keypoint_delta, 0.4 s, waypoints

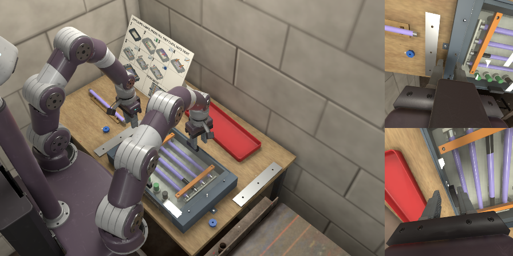R 18 1137 925, 0 100 -1, -81 0 -59, 38. L -249 1110 1008, 0 100 0, 69 0 -72, 27. Base. Camera 1241, -1 75 66, 100 1 0

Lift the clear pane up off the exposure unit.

R478500513491500506509500498 L510496498500500500500500500 B500500500
